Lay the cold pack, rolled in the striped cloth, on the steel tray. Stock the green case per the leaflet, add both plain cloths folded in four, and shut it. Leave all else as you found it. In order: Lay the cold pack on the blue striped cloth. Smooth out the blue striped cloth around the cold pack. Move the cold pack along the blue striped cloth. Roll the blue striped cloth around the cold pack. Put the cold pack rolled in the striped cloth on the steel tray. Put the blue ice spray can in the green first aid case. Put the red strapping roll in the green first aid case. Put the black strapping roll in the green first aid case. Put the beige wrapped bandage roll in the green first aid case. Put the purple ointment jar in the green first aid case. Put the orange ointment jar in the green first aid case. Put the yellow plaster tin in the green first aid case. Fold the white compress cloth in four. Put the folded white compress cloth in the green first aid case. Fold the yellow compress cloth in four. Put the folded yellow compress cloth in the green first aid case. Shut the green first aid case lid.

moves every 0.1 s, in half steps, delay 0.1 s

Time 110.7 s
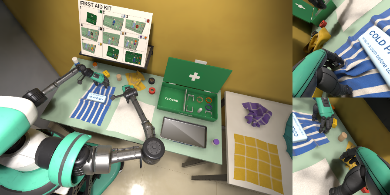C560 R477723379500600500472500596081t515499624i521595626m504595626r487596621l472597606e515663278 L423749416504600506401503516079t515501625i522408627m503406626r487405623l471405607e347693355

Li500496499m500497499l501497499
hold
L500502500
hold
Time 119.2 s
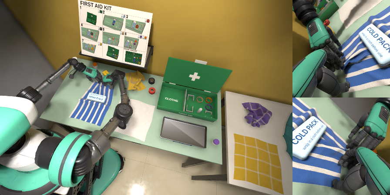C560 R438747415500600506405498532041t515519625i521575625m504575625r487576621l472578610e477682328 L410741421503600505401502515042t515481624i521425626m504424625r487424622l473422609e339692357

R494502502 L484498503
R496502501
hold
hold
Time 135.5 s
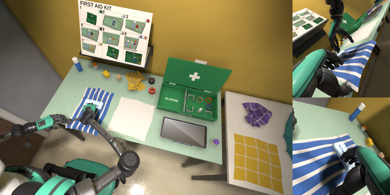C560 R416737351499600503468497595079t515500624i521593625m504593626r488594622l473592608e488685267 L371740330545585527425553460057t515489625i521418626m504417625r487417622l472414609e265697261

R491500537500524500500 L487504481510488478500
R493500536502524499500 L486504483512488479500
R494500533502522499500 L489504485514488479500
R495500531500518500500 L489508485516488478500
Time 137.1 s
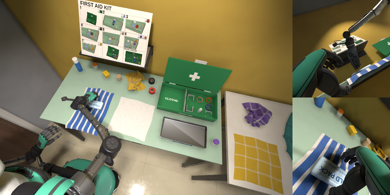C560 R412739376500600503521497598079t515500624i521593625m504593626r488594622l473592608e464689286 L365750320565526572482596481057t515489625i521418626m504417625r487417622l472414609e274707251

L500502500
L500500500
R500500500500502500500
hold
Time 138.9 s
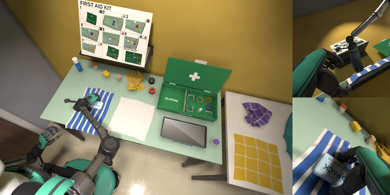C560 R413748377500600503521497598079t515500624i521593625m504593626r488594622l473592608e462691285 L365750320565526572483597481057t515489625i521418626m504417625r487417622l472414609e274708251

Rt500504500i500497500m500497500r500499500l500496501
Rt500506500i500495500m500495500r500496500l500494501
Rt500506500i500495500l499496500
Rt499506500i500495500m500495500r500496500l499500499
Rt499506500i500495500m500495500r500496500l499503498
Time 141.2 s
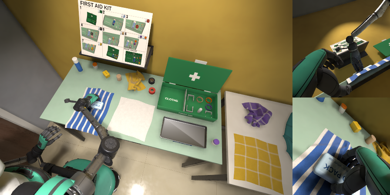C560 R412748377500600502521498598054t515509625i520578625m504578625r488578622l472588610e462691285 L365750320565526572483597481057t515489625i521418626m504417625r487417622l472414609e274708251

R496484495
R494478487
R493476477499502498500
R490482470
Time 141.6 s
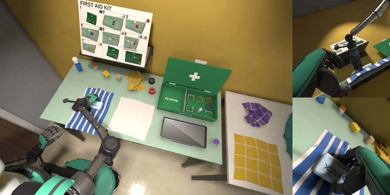C560 R412745375500600503521497598054t515509625i520578625m504578625r488578622l472588610e463691285 L365750320565526572483597481057t515489625i521418626m504417625r487417622l472414609e274708251

R488492462
R487498454500502500500
R486498450e517504486
R486500452500502500500t499525497e515504489
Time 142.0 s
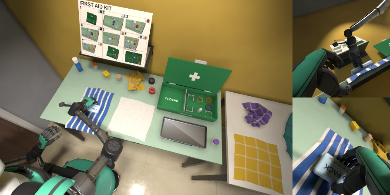C560 R409743366501600503522497597054t515509625i520578625m504578625r488578622l472588610e466692283 L365750320565526572483597481057t515489625i521418626m504417625r487417622l472414609e274708251

R485500454e511506488
R488506458e509508489
R491506465
R494512477
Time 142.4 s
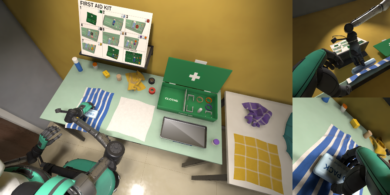C560 R406744356501600503523497597054t515509625i520578625m504578625r488578622l472588610e470694279 L365750320565526572483597481057t515489625i521418626m504417625r487417622l472414609e274708251

R496512489
R499508496
R499502498
hold
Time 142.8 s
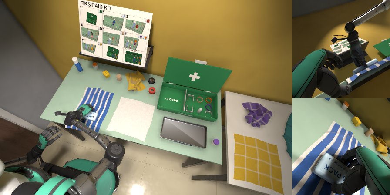C560 R406746354501600503523497597054t515509625i520578625m504578625r488578622l472588610e470695278 L365750320565526572483597481057t515489625i521418626m504417625r487417622l472414609e274708251

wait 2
R500500500
R500502500500502500500
R500504500
R502504499
R501506497
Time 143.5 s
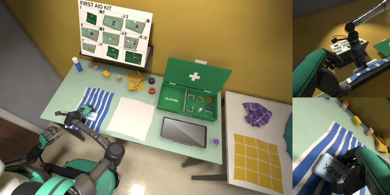C560 R406747354501600503524497597054t515509625i520578625m504578625r488578622l472588610e469695278 L365750320565526572483597481057t515489625i521418626m504417625r487417622l472414609e274708251

hold
R499502498498500501500t498525496i500488498m501493499
R500498500500500500500
hold
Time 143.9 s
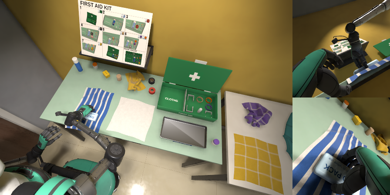C560 R406748354500600502524498597054t514509624i521578625m504579625r488578622l472588610e469695278 L365750320565526572483597481057t515489625i521418626m504417625r487417622l472414609e274708251

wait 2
Rt500524497m500493499
hold
R500500500t500515499i500493499m500496499r500497500
Rt500503500i500499500m500499500r500499500l500501500
Rt500499500i500501500m500501500r500501500
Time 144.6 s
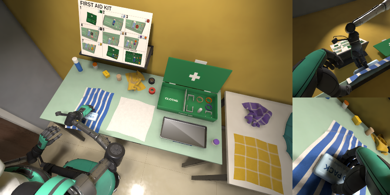C560 R406748354501600503524497597055t514508624i521578625m504579626r488579622l472588610e469695278 L365750320565526572483597481057t515489625i521418626m504417625r487417622l472414609e274708251

Rt500499500i500501500m500502500r500502500l500502499
R499498498498500501500t500499500i500502500m500502500r500503500l500502499
Rt499498500i500503500m500503500r500503500l500503499
R500500500t500494500i500510500m500509500r500510500l500507498
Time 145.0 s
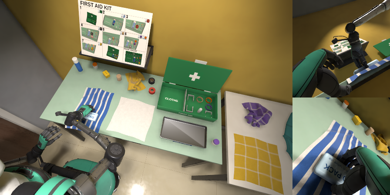C560 R406748354501600502524497597059t514506624i521580625m504581626r487581622l472590609e469695278 L365750320565526572483597481057t515489625i521418626m504417625r487417622l472414609e274708251

Rt501496500
Rt501499500i500506500l500503499
Rl500501500
R500498500l500499500
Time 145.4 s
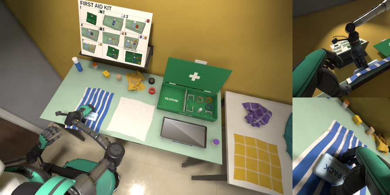C560 R406748354500600502524498597072t514503624i521590625m504589626r487590622l472595607e469695278 L365750320565526572483597481057t515489625i521418626m504417625r487417622l472414609e274708251

R499492498t501501500l500497501
R501486497
R501476497
R501470497
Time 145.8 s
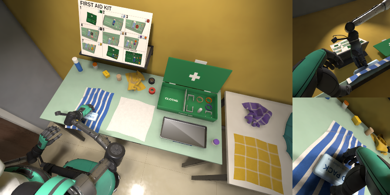C560 R406745354500600502524498597071t515503624i521590625m504589626r487590622l473589609e470695278 L365750320565526572483597481057t515489625i521418626m504417625r487417622l472414609e274708251

R501466496
R501470496
R501478497
R502486499
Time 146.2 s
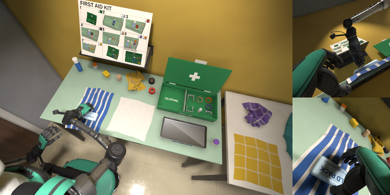C560 R406739353500600502524498597071t515503624i521590625m504589626r487590622l473589609e471693279 L365750320565526572483597481057t515489625i521418626m504417625r487417622l472414609e274708251

hold
hold
hold
R501498491502496499500t500505500i500496500m500496500r500497500l499497500
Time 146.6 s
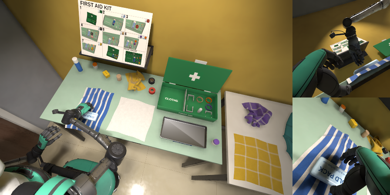C560 R406738353500600502524498597071t515503624i521590625m504589626r487590622l473589609e471693279 L365750320565526572483597481057t515489625i521418626m504417625r487417622l472414609e274708251

R505496482506494498500i500495500m500495500r500496500l499497500
R513492468514490498500t500505500i500495500m500495500l499498500
R518488458520488498500t500502500i500499500m500499500r500495500l499501499
R520488451522486497500t500510500i500495500m500498499l499503498e552492453
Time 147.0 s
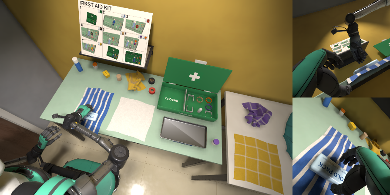C560 R409736347502599512517488598061t515509624i521585625m504585626r487586622l473582611e478693273 L365750320565526572483597481057t515489625i521418626m504417625r487417622l472414609e274708251

R519492449522484497500t500502500i500499500l499503498
R518492452522484497500t500510500i500494500m500496500l499503498
R519494454523484499500t500497500i500501500m500499500l499503498
R519498456523486499500i500501500l499504498
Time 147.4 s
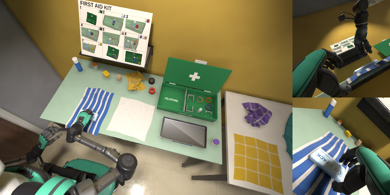C560 R412734338501596529505471596050t515516624i521581625m504582625r487583622l473582611e488691262 L365750320565526572483597481057t515489625i521418626m504417625r487417622l472414609e274708251

R519500456522486497500m500501500l499504498
R518502458523488499500l499504498
R518504458524490503500l499503498
R518506458524490503500l500503498
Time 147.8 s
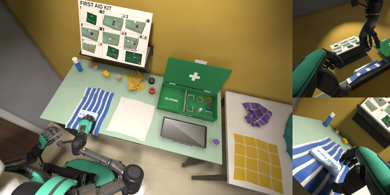C560 R416734330499590543497457590057t515511624i521583625m504583625r487583622l473582611e493690252 L365750320565526572483597481057t515489625i521418626m504417625r487417622l472414609e274708251

R518508458526492502500l500503498
R519510460527492504500l499504498
R519512462527492504500l499504498e516484453
R518514465526492502500l499504498
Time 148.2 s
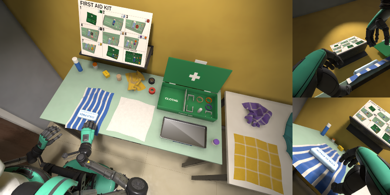C560 R420736321493579561492439579057t515511624i521583625m504583625r487583622l473582611e499687236 L365750320565526572483597481057t515489625i521418626m504417625r487417622l472414609e274708251

R517514467526490502500l499504498
R515516468524490503500l499503498
R513516470526492502500l499503498
R510518473527494504500l499503498
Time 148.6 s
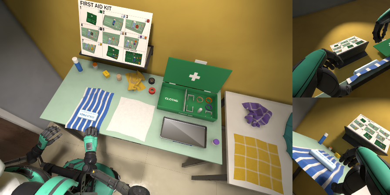C560 R423738314488566574488425565057t515511624i521583625m504583625r487583622l474582611e500686230 L365750320565526572483597481057t515489625i521418626m504417625r487417622l472414609e274708251

R509520476527494506500l499504498
R510522478527496506500l499504498
R508526479527496506500l499504498
R506530479525496506500l499504498
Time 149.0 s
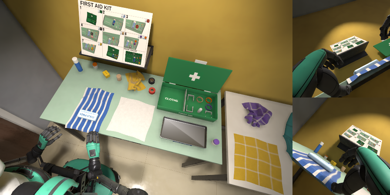C560 R424742310483552584489414551057t515511624i521583625m504583625r487583622l473582611e499688229 L365750320565526572483597481057t515489625i521418626m504417625r487417622l472414609e274708251

R506534481525496506500l499503498
R505536484527496506500l499503498
R504536486525496505500l499503498
R501526491518498505500l499504498
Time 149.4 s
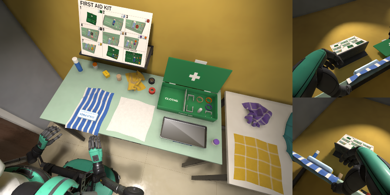C560 R425749306478533592492406532057t515511624i521583625m504583625r487583622l473582611e494696230 L365750320565526572483597481057t515489625i521418626m504417625r487417622l472414609e274708251

R500516494511498503500l499504498
R499508498l499504498
R500502500502500499500l499504498
Rl499503498
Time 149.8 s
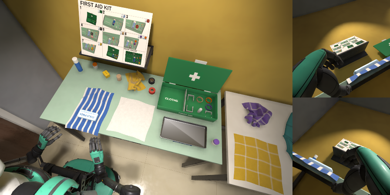C560 R425752305476526594493403525057t515511624i521583625m504583625r487583622l473582611e491701232 L365750320565526572483597481057t515489625i521418626m504417625r487417622l472414609e274708251

Rl499503498
Rl499503498
R501500504l499504498 L503500503502500499500
R502500508503502501500l499504498 L504502505501498497500
R503500510505502503500l499504498 L504504507503498497500
R501500510505502503500l499504498 L507504508503498497500
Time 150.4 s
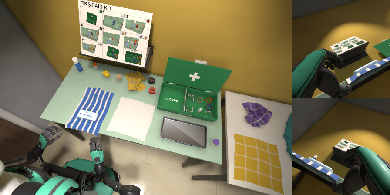C560 R426751306477525594493403524057t515511624i521583625m504583625r487583622l473582611e490701232 L365750320565525572483597481057t515489625i521418626m504417625r487417622l472414609e275708251

R502500512504502501500l499503498 L507502508503498497500
R502500512504502501500l499503498 L507502508505498496500
R501500510504502501500l499503498 L507502508505498496500
R501500510504502501500l499504498 L507502508503498497500
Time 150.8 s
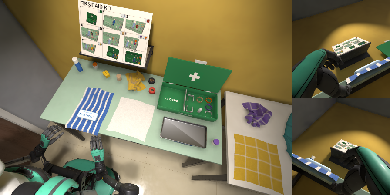C560 R426751309478521595495402521057t515511624i521583625m504583625r487583622l473582611e488703234 L367751323564520574487598485057t515489625i521418626m504417625r487417622l472414609e279712252

R502500512504502501500l499504498 L507502508503498497500
R502500512507502502500l499504498 L507502508503498497500
R499500511507502502500l499504498 L508502510503498497500
R499502511504502501500l499503498 L508502510505498496500
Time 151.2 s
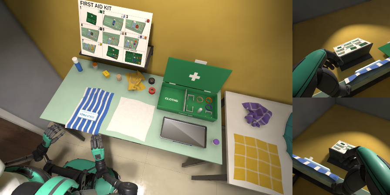C560 R426751311479517596496401516057t515511624i521583625m504583625r487583622l473582611e486705236 L368751324564517575489599487057t515489625i521418626m504417625r487417622l472414609e282714252

R502500512504502501500l499503498 L505500509505498496500
R502500512505502503500l499503498 L507500508503498497500
R499500511505502503500l499504498 L507500508503498497500
R499500511l499504498 L507502508504498499500
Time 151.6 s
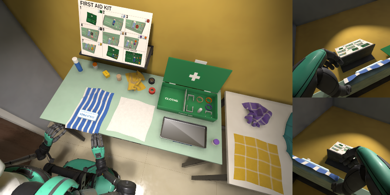C560 R427751314480513597498401513057t515511624i521583625m504583625r487583622l473582611e484707237 L370752326563513577492599490057t515489625i521418626m504417625r487417622l472414609e285717253

R499500511502502499500l499504498 L508500510
R499500511l499504498 L508498510502498499500
R499500511503500501500l499503498 L505500509
R500498513l499503498 L505500509
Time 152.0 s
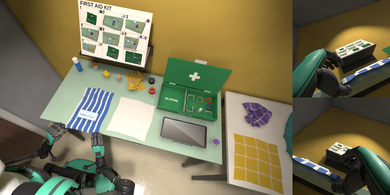C560 R426752316481511597498401511057t515511624i521583625m504583625r487583622l473582611e483708238 L371752328562511578493599492057t515489625i521418626m504417625r487417622l472414609e287718254

R500496513l499503498 L508498510
R497496511l499504498 L508496510499500498500
R497496511l499504498 L505496509
R499498509l499504498 L504498507
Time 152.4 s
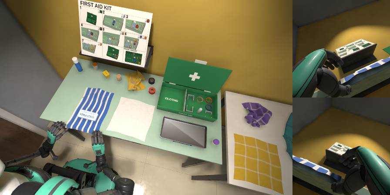C560 R426751318480511597498401510057t515511624i521583625m504583625r487583622l473582611e483708239 L372751330562511578493599492057t515489625i521418626m504417625r487417622l472414609e288719255

R499498509l499504498 L504498507
Rl499503498 L504498505
Rl499503498
Rl499503498
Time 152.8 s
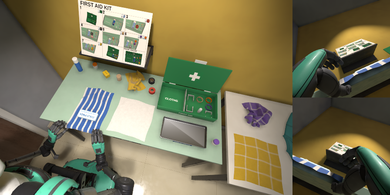C560 R426751320480511597498401511057t515511624i521583625m504583625r487583622l473582611e483708240 L373751332562510578494599492057t515489625i521418626m504417625r487417622l472414609e289719256

Rl499504498 L500500500
Rt500501500l499505498 Lr500501500
R501498502t500505500i500495500m500495500r500495500l499504498 Lt500495500i500505500m500505500r500505500l500504500
Rl499504498
Rt500505500i500495500m500495500r500495500l499503498 L500498500i500505500m500505500r500505500l500504500
R500498500t499505500i500495500m500495500r500495500l499503498 Lt500496500i500505500m500505500r500505500l500504500
